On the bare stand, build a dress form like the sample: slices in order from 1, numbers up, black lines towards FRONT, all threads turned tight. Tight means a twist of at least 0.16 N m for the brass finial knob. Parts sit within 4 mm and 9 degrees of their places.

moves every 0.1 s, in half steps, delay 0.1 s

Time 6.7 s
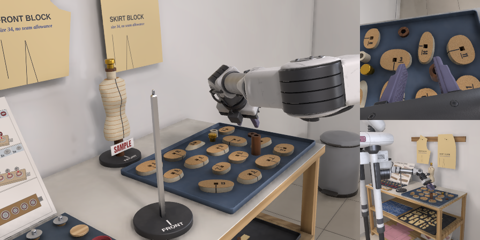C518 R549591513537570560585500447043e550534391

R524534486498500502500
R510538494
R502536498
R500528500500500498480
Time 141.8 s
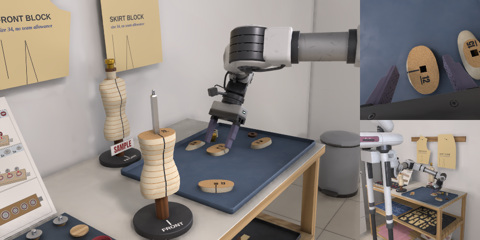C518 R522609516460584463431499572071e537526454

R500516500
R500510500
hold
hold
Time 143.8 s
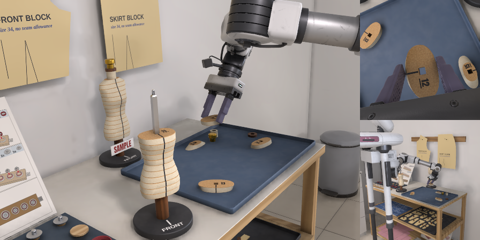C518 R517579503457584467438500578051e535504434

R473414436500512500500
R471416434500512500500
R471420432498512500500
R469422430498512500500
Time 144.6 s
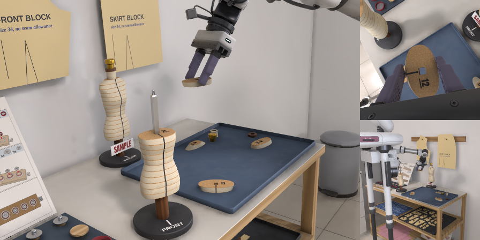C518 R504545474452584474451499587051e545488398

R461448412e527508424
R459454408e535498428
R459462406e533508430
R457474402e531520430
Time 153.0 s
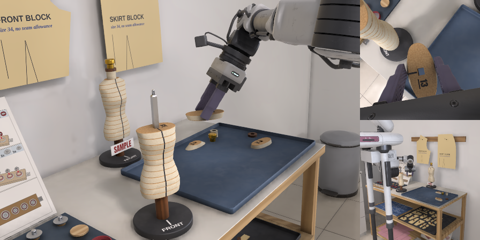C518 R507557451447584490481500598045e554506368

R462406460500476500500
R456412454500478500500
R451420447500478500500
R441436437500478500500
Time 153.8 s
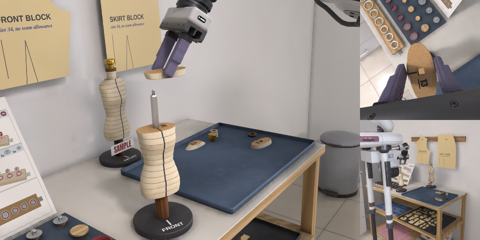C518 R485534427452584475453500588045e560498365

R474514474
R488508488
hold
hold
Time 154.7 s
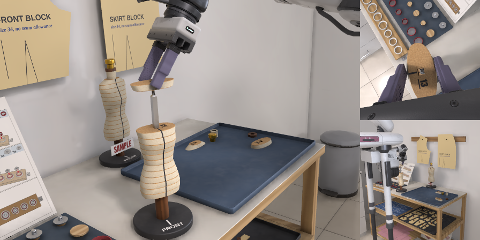C518 R482539423452584474452500588045e560500364

R500526500
R500530500
R500546500
R500558500
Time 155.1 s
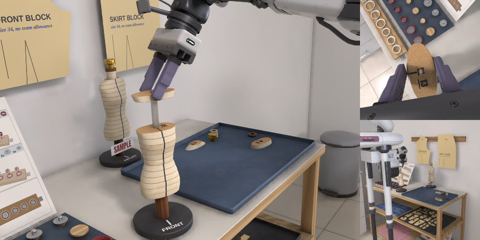C518 R482545423452584474452500588046e560503363

R500554500
R500544500500500500519
R500532500
R500522500
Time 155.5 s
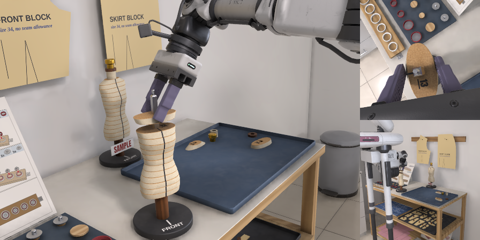C518 R482555423452584474452500588048e559508362

R500512500
hold
hold
hold
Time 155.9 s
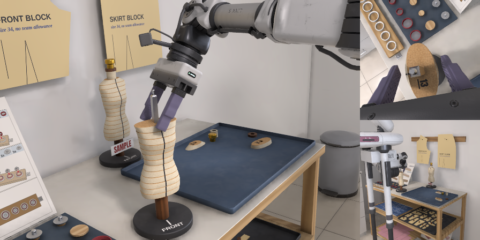C518 R482557423452584474452500588066e559509362

hold
R508492504
R518482512
R536478528
R552482547500498500500
R561500567500494500500
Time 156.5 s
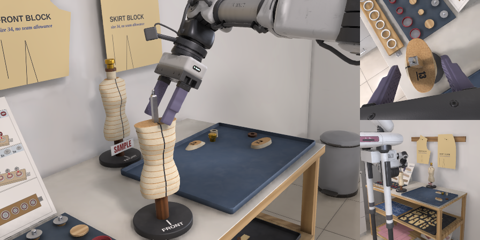C518 R488554427452584474452500588066e558506364

R565518579500492500500
R565530585500490500500e459482558
R565534585500488500500e459468572
R565536585500488498500
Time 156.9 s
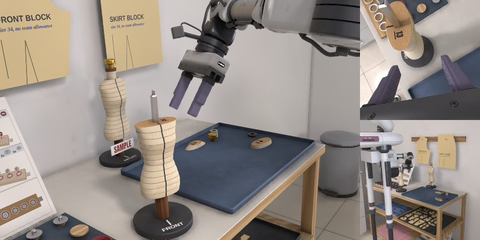C518 R501558444453584471447499585066e550502376

R563538585500490498497
R561538585500490498497e459486594
R561538585500490500500e465480600
R561538585500488500500
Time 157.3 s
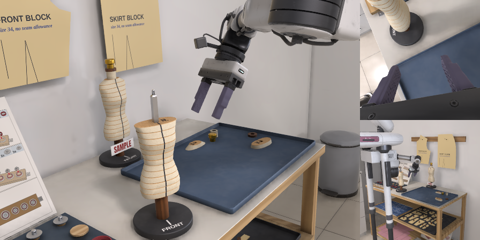C518 R514566461456584467440500580066e541500395

R561540585500488498496
R561540585500490498500e479498610
R561542585502492500500e487498612
R561540585
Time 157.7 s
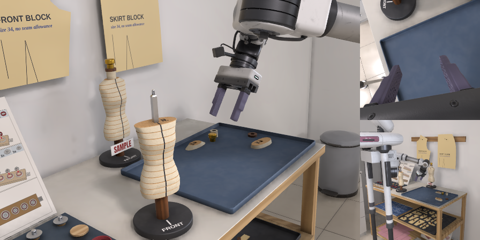C518 R527574479459584464434500575062e536501418

R561542585e497516608
R561544585e507506610
R561542585500500500500e511518608
R561544585e513536602
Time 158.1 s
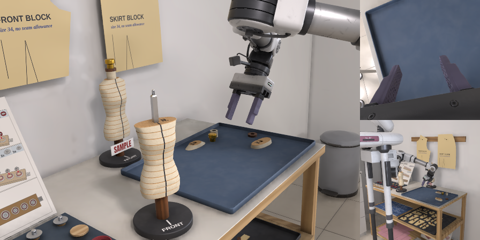C518 R539583497459584464433500574062e536505441

R559546583e525520604
R559546583e535510604
R559544583502500500500e537524598
R555544577e535540586
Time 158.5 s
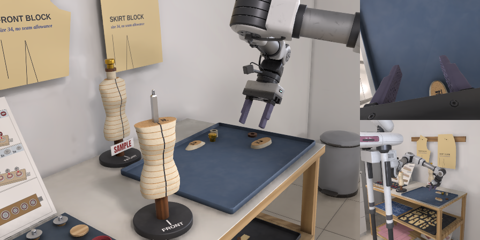C518 R551593515459584463433500574062e542510463

R547542566e531540568
R536532548e527530552
R522522528
R510512512
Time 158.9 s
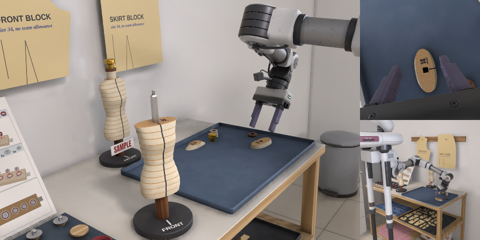C518 R560600527459584463433500574062e548516474

hold
hold
hold
R496506496
R490516494
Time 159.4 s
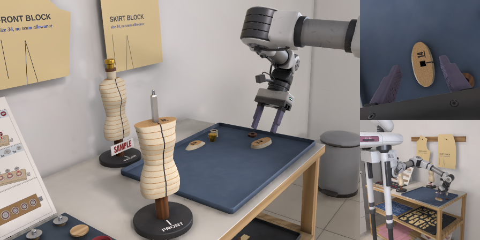C518 R561601528459584464433499574062e548517475

R486530492500502500500
R486538492
R490536494
R494526496500500500474
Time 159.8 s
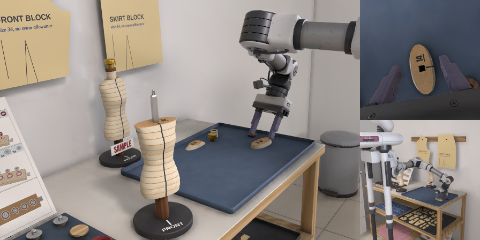C518 R558608526459584464434500575062e547520474

R498516500
R500510500
R500506500
hold
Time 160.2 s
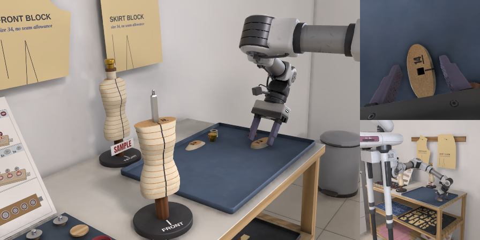C518 R558611526459584464434499575057e547522474

hold
hold
hold
hold
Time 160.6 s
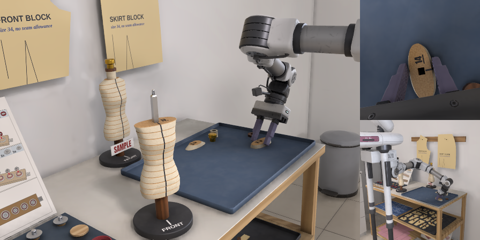C518 R558611526459584464434499575039e547522474

R500486500
R498468498500502500500
R488442494500506500500
R476424488500510500500
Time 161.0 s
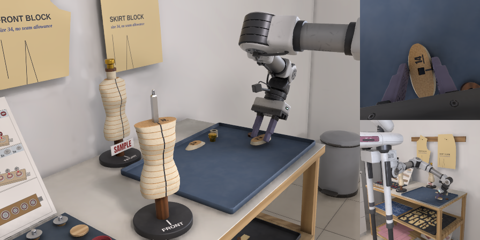C518 R557605525458584465435499576038e546517472

R464418480500522500500
R458422474500534500500
R460434472498538500500
R464446476498540500500
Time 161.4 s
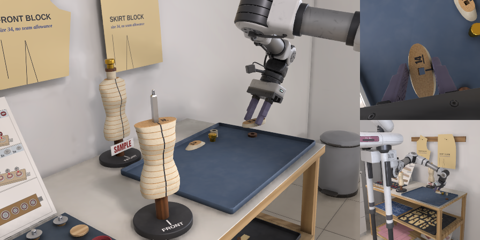C518 R549589520452584475452500588038e542504460

R468456478500540500500
R470458480500540500500
R470460478500540500500e483484426
R470460476500540500500e479502418
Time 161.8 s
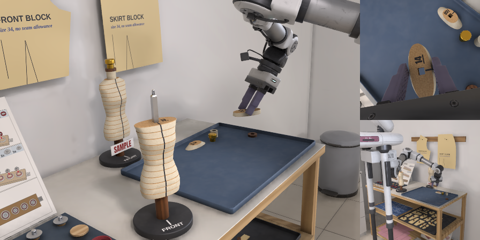C518 R543580516447584490480500598038e540496446

R470462474500538500500e477514410
R470460474500538500500e485508410
R470462474500540500500e491504408
R468462474500540502500e493514406
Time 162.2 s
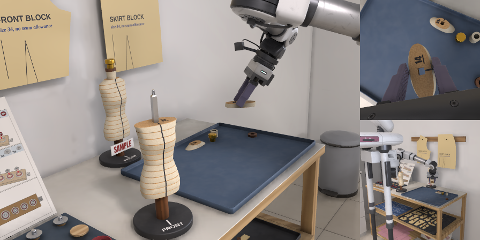C518 R537571510446584505509500600038e537498427

R468462472500540502500e499514404
R470462472500540500500
R470462472500540500500
R472464470500540500500
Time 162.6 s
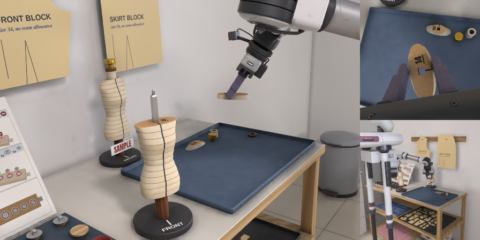C518 R531563505449584521537500593038e538499407

R470466468500540500500
R472466468500540500500
R472466468500540500500
R472466468500540500500
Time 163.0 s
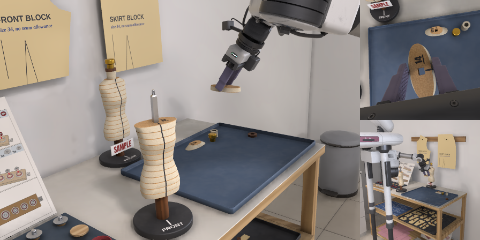C518 R525556498457584534562500578038e543500388

R470466466500540500500
R472468464500542500500
R472470464500542500500
R472470464500540500500e526514454
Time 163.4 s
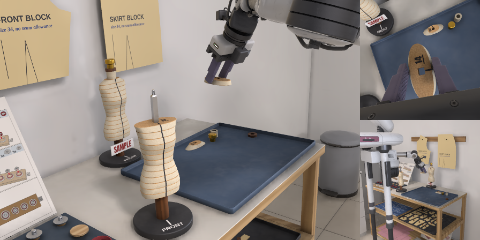C518 R519549490469584545582500557038e549505375

R474470464500540500500e522514462
R474470462500542500500e516524468
R474472460500542500500
R472474458500540500500
